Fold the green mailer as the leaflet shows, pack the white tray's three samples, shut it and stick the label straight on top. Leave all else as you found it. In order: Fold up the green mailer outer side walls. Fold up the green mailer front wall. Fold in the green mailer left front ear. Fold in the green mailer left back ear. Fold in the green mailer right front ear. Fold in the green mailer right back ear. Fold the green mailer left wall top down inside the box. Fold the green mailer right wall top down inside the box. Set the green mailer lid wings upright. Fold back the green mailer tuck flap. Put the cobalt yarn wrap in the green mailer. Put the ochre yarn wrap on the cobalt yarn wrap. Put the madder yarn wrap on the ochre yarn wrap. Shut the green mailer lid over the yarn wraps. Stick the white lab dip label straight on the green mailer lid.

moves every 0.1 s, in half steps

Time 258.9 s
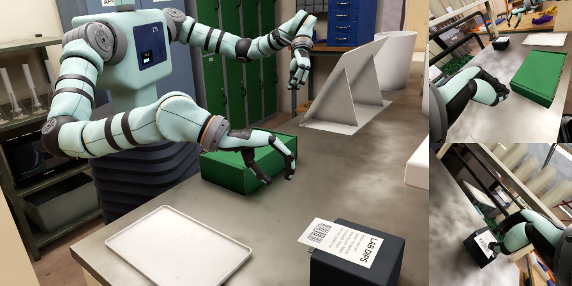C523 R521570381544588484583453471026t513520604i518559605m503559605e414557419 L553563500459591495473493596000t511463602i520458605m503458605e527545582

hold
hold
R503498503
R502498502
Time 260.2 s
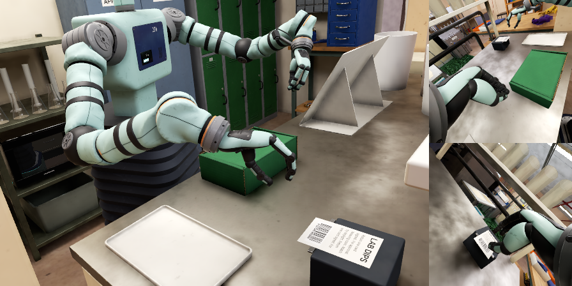C523 R521570380545588485583453471026t513520604i518559605m503559605e422567427 L553563500459591495473493596000t511463602i519459605m503458606e527545582

Re546532541
hold
hold
R498500502498500498500i500501500
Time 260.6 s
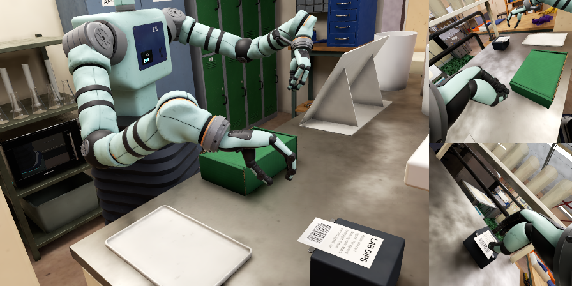C523 R521570380544588484583453471026t513520604i518559605m503559605e428571432 L553563500459591495473493596000t511463602i520458605m503458606e527545582

R504520499495500487500t500502500i500500501
R510542494491500474500t500506499i500497500m500498500
R512550492488500469500t500501500i500501500m500500501
R512552492489500467500i500499500e501526531
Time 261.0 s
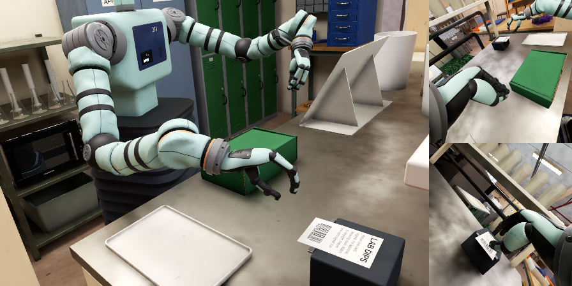C523 R524578379558579480575439475022t513523604i518558605m503558605e426576437 L553563500459591495473493596000t511463602i520458605m503458606e527545582

R512552490489500467500t500497500e512520529
R513554487488502469500m500500499
R521546480490504473500t500499500m500499499
R528534477492502480500
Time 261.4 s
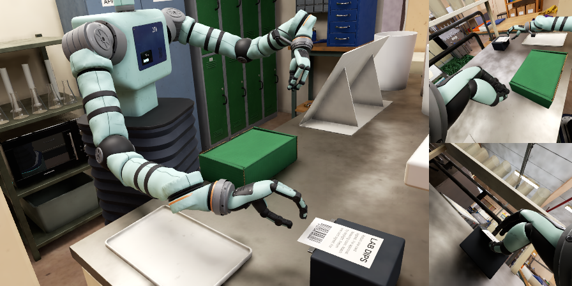C523 R528590374574562474558421479025t513521604i518558605m503558605e433579443 L553563500459591495473493596000t511463602i520458605m503458606e527545582

R529516482494500489500
R525502487
R512494492
Li499502499
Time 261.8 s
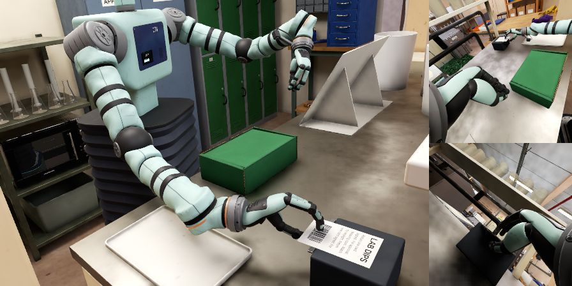C523 R533593371578557473554418481025t513521604i518558605m503558605e443574442 L554563500459591495473493596000t511463602i520458605m503458606e527545582

hold
Rt500502500i500497500m500498500
Rt500504500i500495500m500496500
Ri500495500m500496500
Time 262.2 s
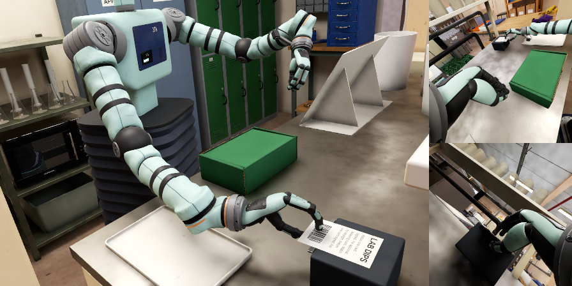C523 R533592371577557473554418481021t513522604i518556605m503556605e443574442 L553563500459591495473493596000t511463602i519459605m503458606e527545582

Rt500504500i500494500m500496500
R499496504i500495500m500496500
Rt500503500i500494500m500496500
Rt499503500i500494500m500496500 Lt500500499
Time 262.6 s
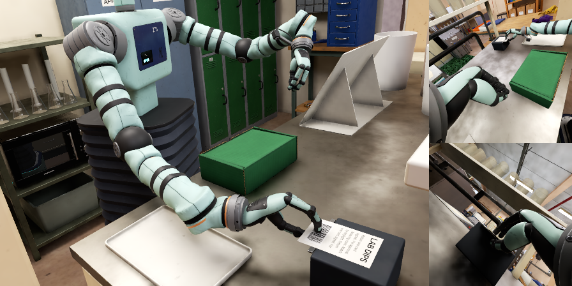C523 R533592371577557473554418481012t513526604i518549606m503551605e443574442 L553563500459591495473493596000t511463602i519459605m503458606e527545582

Rt499504500i500494499m500496500
Ri500499499m500496500 Li500501500
Rt500504500m500495500
Rt500504500m500495500 Lt500499500
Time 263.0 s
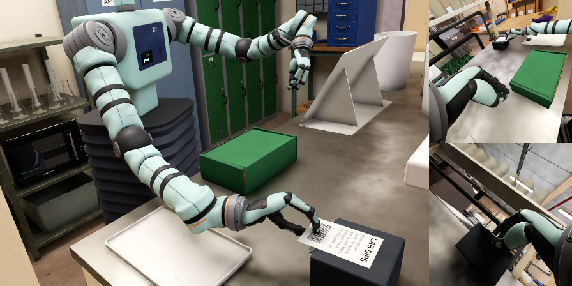C523 R533592371577557473554418481005t512530604i518547605m503547605e443574442 L553563500459591495473493596000t511463602i519458605m503458605e527545582

Rt500504500m500501500
Rt500505500i500501500m500501499 Li499502499
Rt501503499i499500500m500497499 Lt500499500
Rt501506498i499497499m500495499
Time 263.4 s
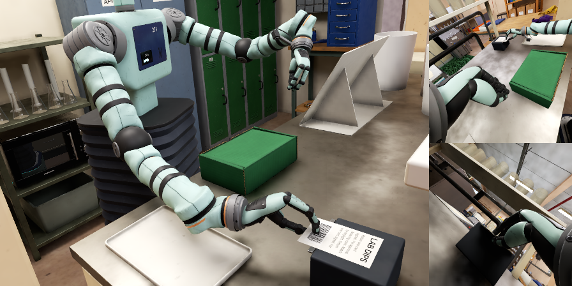C523 R533592371577557473554418481003t513532605i518548605m503548606e443574442 L553563500459591495473493596000t511463602i519459605m503458605e527545582

Rt501508497i499494498m500493498
Rt501507498i500497499m500495498
Rt501506498
Rt501506498i500497499
Rt501507498i500496499m501495498
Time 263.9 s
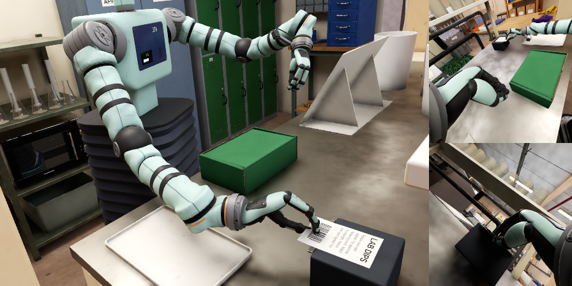C523 R533592371578557473554418481001t513533604i517546605m503547606e443574442 L553563500459591495473493596000t511463602i519459605m503458605e527545582

Rt501508497m501494498
Rt501509497i500495498
hold
R500498502m500494497
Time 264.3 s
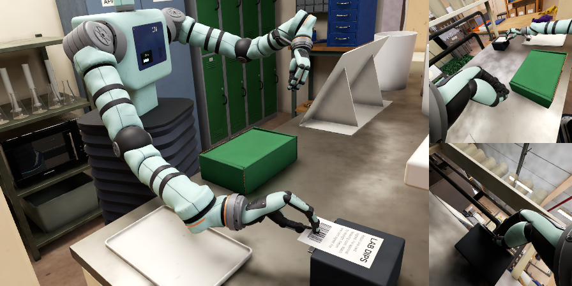C523 R533592371578557473554418481000t513534604i518546604m504547606e443574442 L553563500459591495473493596000t511463602i519459605m503458605e527545582

R500494502 Lm500501499
R499488504
R497482503 Li500501500
R495482503
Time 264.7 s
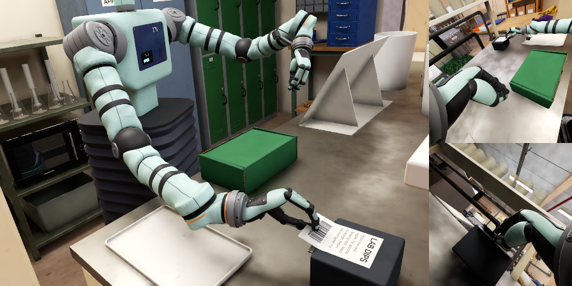C523 R533590371577557473554418481000t513535604i518546604m503545605e442575442 L553563500459591495473492596000t511463602i519458605m503458605e527545582

R495480505
R494476507i499494498m500497499
R494466507
R495458505
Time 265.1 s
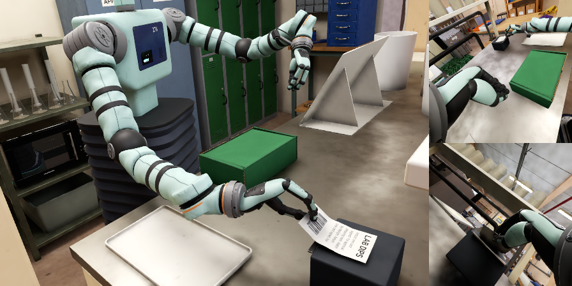C523 R532585371577557473554418481000t513536603i517545604m503544605e439576441 L553563500459591495473493596000t511463602i519458605m503458605e527545582

R497456503
R497456503
R497454503
R494450507
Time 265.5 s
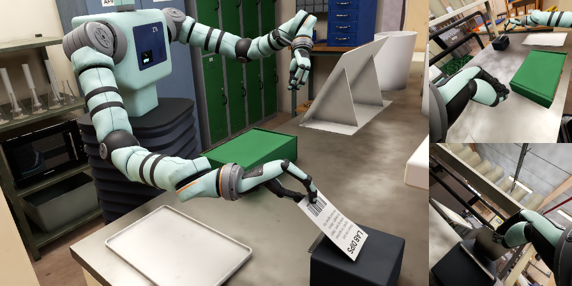C523 R532575371577557473554418481000t513536603i517545604m503544605e435575439 L553563500459591495473493596000t511463602i519458605m503458605e527545582

R488438528 Li499502499
R483430548
R487450538
hold
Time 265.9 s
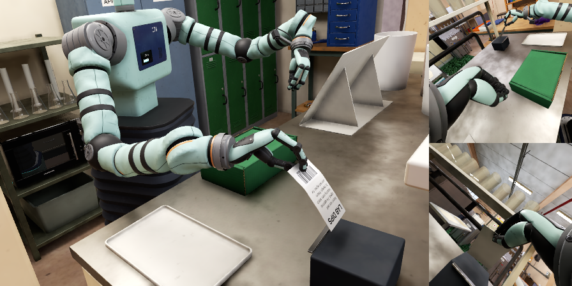C523 R529565378577557472554418481000t513536603i517545604m503544605e427576437 L553563500459591495473493596000t511463602i519458605m503458605e527545582

hold
R502496502
hold
R496494509
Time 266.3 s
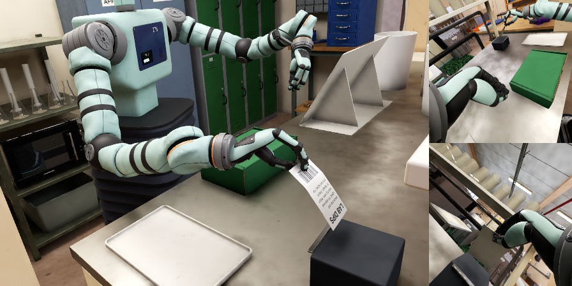C523 R530565378577557473554418481000t513536603i517545604m503544605e427576437 L553563500459591495473493596000t511463602i519458605m503458605e527545582

R489488541503502503500 Li500502500
R484482572507502506500e499536551
R483482584509504504500 Lt499500500
R483482586509504504500
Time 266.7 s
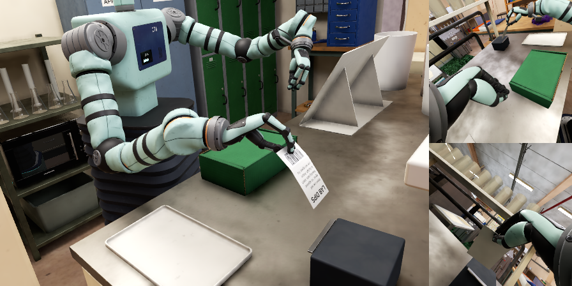C523 R527562393575561474556421475000t513536603i517545604m503544605e427582446 L553563500459591495473493596000t511464602i519459605m503458605e527545582

R483482586509504506500
R482482582509504506500
R482484582511504506500e499520549
R483484578509504506500e484512525
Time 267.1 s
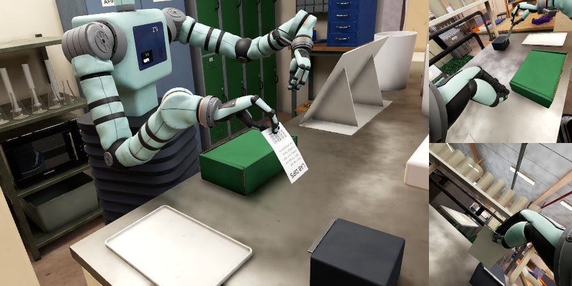C523 R523559411571566476558426467000t513536603i517545604m503544605e428589460 L553563500459591495473493596000t511464602i519459605m503458605e527545582

R489488551505502503500t500506498i500494498m500498500e488506508
Re496500499
hold
R500498500500498500500
